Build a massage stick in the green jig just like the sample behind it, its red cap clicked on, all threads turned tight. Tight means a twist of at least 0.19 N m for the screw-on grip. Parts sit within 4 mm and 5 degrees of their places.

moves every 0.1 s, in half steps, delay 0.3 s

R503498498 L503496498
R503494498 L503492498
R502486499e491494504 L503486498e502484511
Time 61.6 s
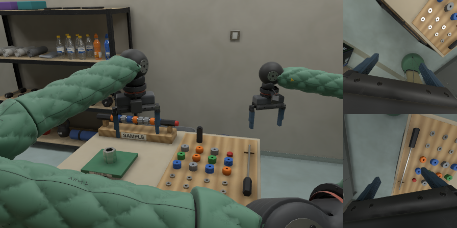C522 R589621514500600500402500483110e710587483 L468596452500600500598500518110e408561342

R502476499e491482504 L502476499e502472511
R502466496e492472503 L503464498e502462511
R502456496e491468504 L502456496e501458512
R503446498e491462504 L503446498e501452512
R502446499e491458504 L502446499e502448513
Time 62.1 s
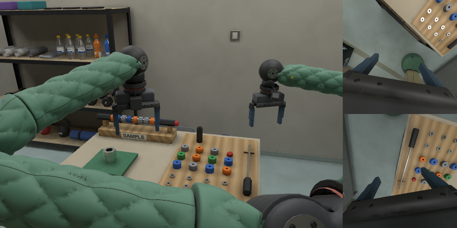C522 R589617514500600500402500483110e709585483 L468593452500600500598500517110e408559342

R502448499e491456504 L502448499e502446511
R502452499e491458504 L503452498e502448511
R503454498e492462503 L503452498e502452511
R503460498e492468503 L503458498e502456511
R503464498e491470504 L503462498e501460512
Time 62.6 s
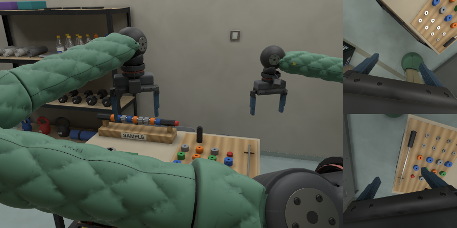C522 R589604514500600500402500483110e709573484 L468580452500600500598500518110e408547342

R503458498e491466504 L503458498e501456512
R502452499e491460504 L502452499e502450511
R503458498e491466504 L503458498e502454511
R502462496e491470504 L503462498e501458512
R503458498e491464504 L503458498e501454512
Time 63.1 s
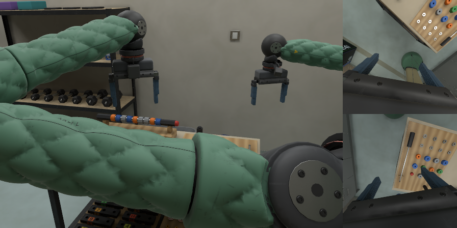C522 R589594514500600500402500483110e709563483 L468570452500600500598500517110e408537342

R502452499e491458504 L503450498e502448511
R503456498e491462504 L503454498e502452511
R502462496e491468504 L503460498e502458511
R503464498e491472504 L503464498e501460512
R502458499e491466504 L503456498e501454512
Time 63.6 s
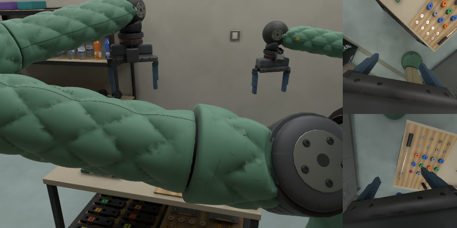C522 R589583514500600500402500483110e710552483 L469559452500600500598500517110e408526342

R502454499e491460504 L503454498e501450512
R503454498e491460504 L502454496e502448511
R503456498e491462504 L502454496e502450511
R503464498e491468504 L503462498e501454512
R503474498e491478504 L503476498e501464512
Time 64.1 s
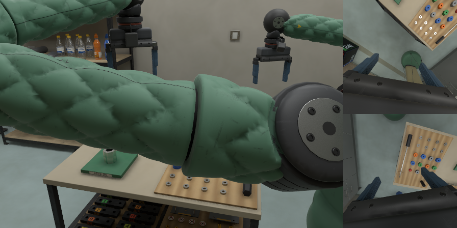C522 R589573514500600500402500483110e709541483 L468549452500600500598500517110e408516342

Re491490504 L503486498
hold
hold
hold
R502494496
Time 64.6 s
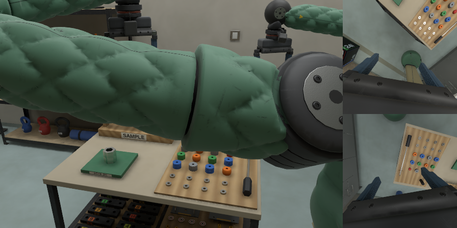C522 R589567514500600499402500483110e710533483 L468542452500600500598500518110e408507342

hold
B500498501
L503496498 B501495505
B503490510
R504498499 B504485514
B505479519
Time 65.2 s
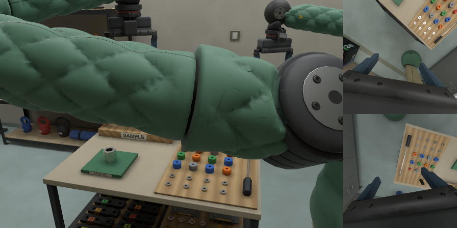C522 R589567514501600500402500483110e710533484 L468542451500600500598500518110e408507342

B506474524
B507470528
B509465533
B511460538
B512457541
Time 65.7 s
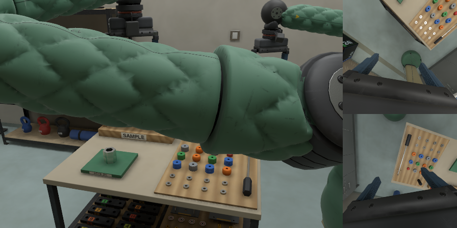C522 R587567517500600500403500477110e709533493 L470542447500600500597500523110e416506335

B513452545
B513449547
B514446551
B516442555
B517439557
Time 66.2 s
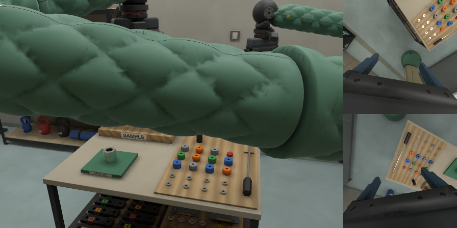C522 R580567523501600500407500463110e705533517 L474542437500600500593500537110e437506318

B518437560
B518435562
B519433564
B520431565
B521429567
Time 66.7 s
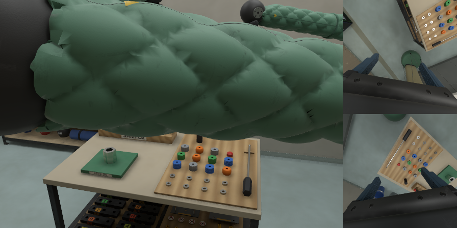C522 R570567529501600500416500445110e693533549 L484542424500600500583500555110e471507300

B520429567
B521428568
B522425571
B521427569
B521428568
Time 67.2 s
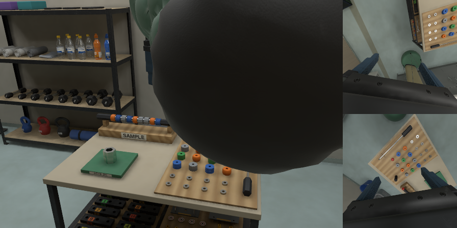C522 R556567535501600500432500427110e671533583 L498542412500600500568500573110e515507288

B521429568
B521429568
B519431565
B519432564
B519435562
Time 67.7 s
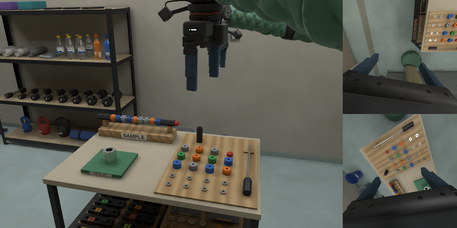C522 R540567536501600500453500412110e638533612 L515542403500600500547500588110e563507287

B518437560
B517440557
B516442554
B515445551
B514449548
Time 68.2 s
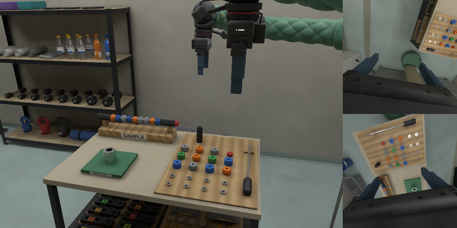C522 R526567534501600500475500403110e604533630 L532542398500600500525500597110e606507297

B512454544
B511457541
B510462536
B509466533
B507472527
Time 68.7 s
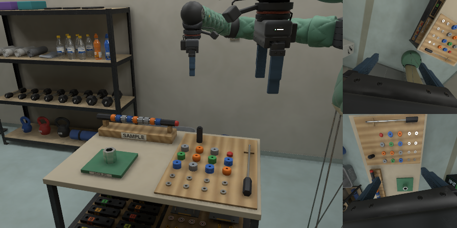C522 R515567530501600500493500400110e574533639 L547542398500600500507500600110e638507312

B506476522
B505480518
B504485514
B502490509
B501496504
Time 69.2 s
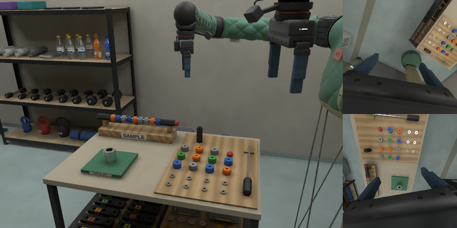C522 R509567526501600500504500400110e556533642 L555542399500600500496500600110e656507324

hold
hold
hold
hold
hold
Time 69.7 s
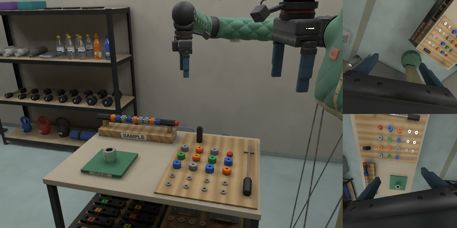C522 R508567525501600500507500400110e551533642 L558542399500600500493500600110e660507327

R508506504499504498460
R516516499499510496460
R528532495500518493460 L503498501
R540546492501528490461
R552564491499538484500
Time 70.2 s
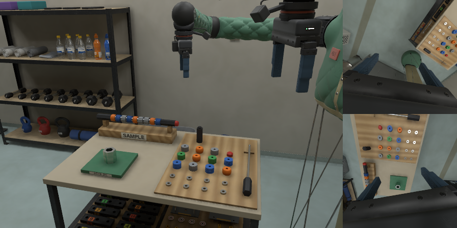C522 R508567525501600500506500400107e551533643 L557542399500600500493500600110e660507327

R561578490497544481500
R563584489495546482500
R563584489493548483500
R564584488490548482500e516564513
R565584485489548483500e522564522
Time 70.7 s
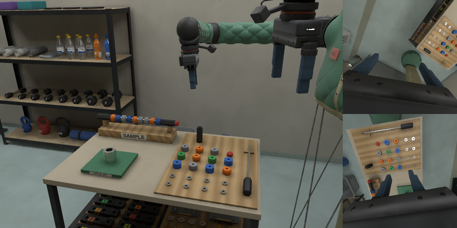C522 R519582523512599498478501402046e552543643 L557543399500600500493500600110e660507327

R561582483487546485500e524564522
R562584485487548485500
R559582484486548486500
R561584483484548487500
R558580485482546488500
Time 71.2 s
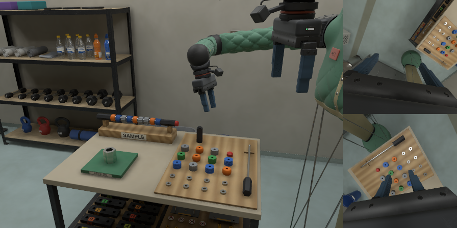C522 R535605518523596482439500421046e558559650 L557542399500600500493500600110e660507327

R557580484483546490500
R555580485483546492500
R557582484481548493500
R555584485479548495500
R552582484479548497500
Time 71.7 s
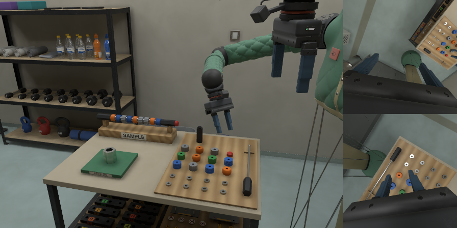C522 R550627514521589460411500454046e569577658 L557542399500600500493500600110e660507327

R553582486480546499500
R550574488481544501500e571578512
R541566489484540501500e572576507
R535554491485532503500e570574501
R529546493488526503500e564566498
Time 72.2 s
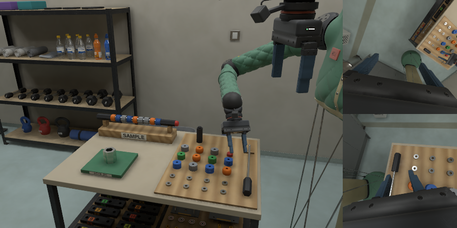C522 R564649509503580440400500496046e587597665 L558542399500600500493500600110e660507327

R522536497492522503500e552552494
R513522498495514503500
R510514501497508502500
R504506502498504501500
hold
